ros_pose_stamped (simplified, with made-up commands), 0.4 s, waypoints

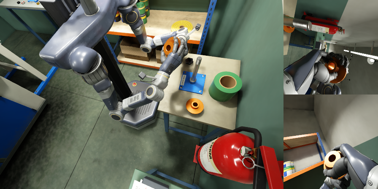R 368 23 356, -31 95 -2, 71 24 66, 62, tips 17 14 125, 22 85 127, 2 97 125, -13 91 121, -28 91 109. L 392 30 332, -37 -65 67, -58 72 37, 35, tips 18 -23 124, 25 -74 126, 5 -72 125, -10 -43 56, -22 -42 51. Base. Camera 497 -450 835, -30 36 -88, 92 35 -17
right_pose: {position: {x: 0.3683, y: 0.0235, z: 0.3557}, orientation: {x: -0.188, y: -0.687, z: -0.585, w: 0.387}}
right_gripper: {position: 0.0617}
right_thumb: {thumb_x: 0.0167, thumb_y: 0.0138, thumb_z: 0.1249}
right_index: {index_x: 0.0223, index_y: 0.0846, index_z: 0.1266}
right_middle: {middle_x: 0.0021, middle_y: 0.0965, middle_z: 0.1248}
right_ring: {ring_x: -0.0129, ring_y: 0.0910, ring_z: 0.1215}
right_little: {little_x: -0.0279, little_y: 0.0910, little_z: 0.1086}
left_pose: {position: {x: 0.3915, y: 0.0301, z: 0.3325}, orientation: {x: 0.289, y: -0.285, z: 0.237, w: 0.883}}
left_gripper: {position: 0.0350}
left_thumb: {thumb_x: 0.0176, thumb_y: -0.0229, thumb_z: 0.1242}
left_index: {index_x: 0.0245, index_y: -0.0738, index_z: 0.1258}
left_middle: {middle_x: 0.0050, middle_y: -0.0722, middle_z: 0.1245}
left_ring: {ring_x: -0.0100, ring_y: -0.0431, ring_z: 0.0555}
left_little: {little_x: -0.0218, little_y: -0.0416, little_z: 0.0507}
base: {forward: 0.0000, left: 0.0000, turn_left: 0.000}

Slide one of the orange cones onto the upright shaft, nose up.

right_pose: {position: {x: 0.3692, y: 0.0226, z: 0.3558}, orientation: {x: -0.190, y: -0.688, z: -0.586, w: 0.385}}
right_gripper: {position: 0.0467}
right_thumb: {thumb_x: 0.0178, thumb_y: 0.0468, thumb_z: 0.1159}
right_index: {index_x: 0.0204, index_y: 0.0780, index_z: 0.1269}
right_middle: {middle_x: 0.0041, middle_y: 0.0830, middle_z: 0.1248}
right_ring: {ring_x: -0.0128, ring_y: 0.0847, ring_z: 0.1212}
right_little: {little_x: -0.0279, little_y: 0.0890, little_z: 0.1096}
left_pose: {position: {x: 0.3943, y: 0.0369, z: 0.3242}, orientation: {x: 0.288, y: -0.286, z: 0.238, w: 0.882}}
left_gripper: {position: 0.0387}
left_thumb: {thumb_x: 0.0177, thumb_y: -0.0206, thumb_z: 0.1242}
left_index: {index_x: 0.0245, index_y: -0.0764, index_z: 0.1259}
left_middle: {middle_x: 0.0045, middle_y: -0.0747, middle_z: 0.1248}
left_ring: {ring_x: -0.0101, ring_y: -0.0433, ring_z: 0.0551}
left_little: {little_x: -0.0214, little_y: -0.0416, little_z: 0.0508}
base: {forward: 0.0002, left: 0.0001, turn_left: -0.001}
